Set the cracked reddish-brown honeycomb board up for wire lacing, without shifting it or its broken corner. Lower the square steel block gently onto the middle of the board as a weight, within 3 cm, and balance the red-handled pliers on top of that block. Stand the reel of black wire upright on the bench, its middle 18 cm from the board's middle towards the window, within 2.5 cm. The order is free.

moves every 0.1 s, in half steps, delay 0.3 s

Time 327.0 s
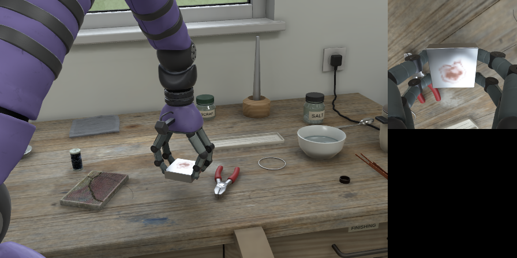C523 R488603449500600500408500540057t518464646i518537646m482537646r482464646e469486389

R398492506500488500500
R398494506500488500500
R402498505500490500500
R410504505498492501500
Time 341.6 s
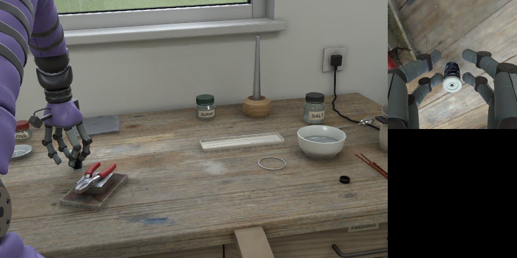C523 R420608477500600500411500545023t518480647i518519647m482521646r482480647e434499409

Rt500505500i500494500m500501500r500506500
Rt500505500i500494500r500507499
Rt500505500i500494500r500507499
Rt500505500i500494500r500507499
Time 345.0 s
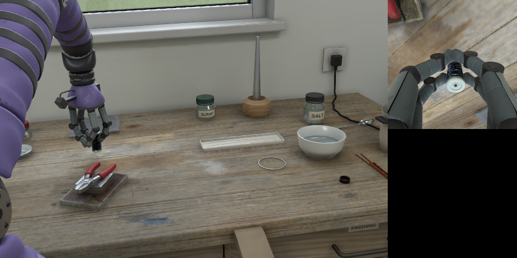C523 R431604492500600500411500545000t518495647i518505648m482521646r482486647e439508415

hold
hold
Rt500516491i500475485m500475490r500525488
Rt500502496i500492493m500486495r500511494
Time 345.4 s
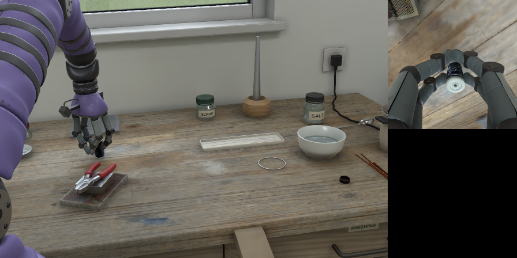C523 R431608493500600500411500545000t518495647i518505648m482521646r482486647e440511417

Rt500486499i500512498m500499499r500495499
Rt500481500i500520499m500504500r500490500
Rt500483501i500519501r500489500
Rm500505501
Rm500502500r500497500
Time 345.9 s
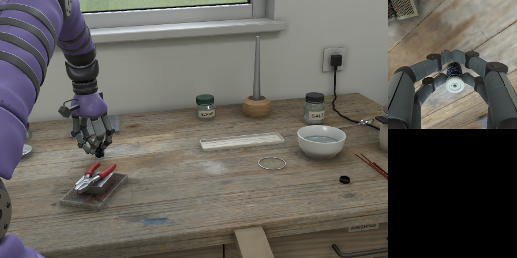C523 R431608493500600500411500545003t518489645i518508645m482521646r482483646e440511417

hold
R500494500t500494500i500506500m500505500r500496500
R500482500t500489500i500511500m500511500r500490500
R500458500t500486500i500514500m500514500r500486500
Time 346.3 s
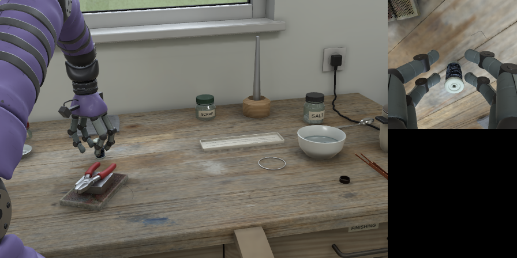C523 R431608492500600500411500545033t518475646i518524646m482525646r482474646e440511417

R499434496
R500416484m500506500
R502408470
R502414463
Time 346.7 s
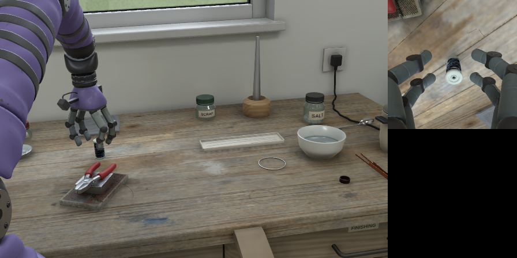C523 R431600492500600500411500545058t518462646i518537646m482537646r482463646e440507415

R502432460
R503452465
R501470476
R500484487
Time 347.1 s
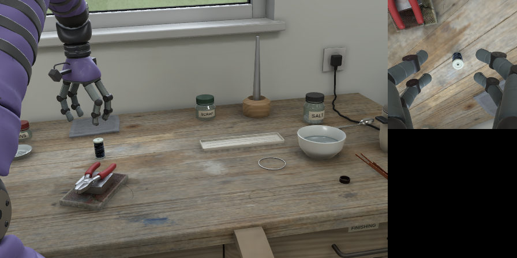C523 R431583486500600501411500545062t518461646i518539646m482539646r482461646e440497408

hold
hold
hold
hold
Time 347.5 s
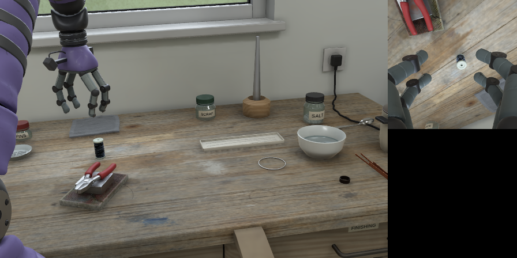C523 R432577481500600500411500545062t518461646i518539646m482539646r482461646e441491402

hold
hold
hold
hold
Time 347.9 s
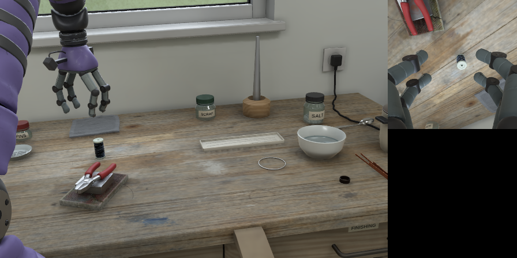C523 R432577481500600500411500545062t518461646i518539646m482539646r482461646e441491402

hold
hold
hold
hold
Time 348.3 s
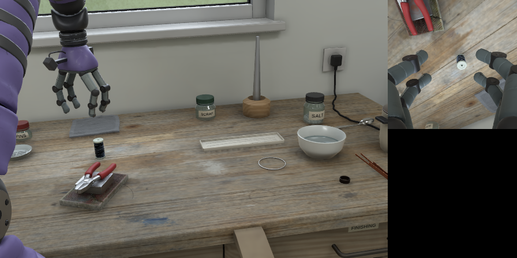C523 R432577481500600500411500545062t518461646i518539646m482539646r482461646e441491402

done
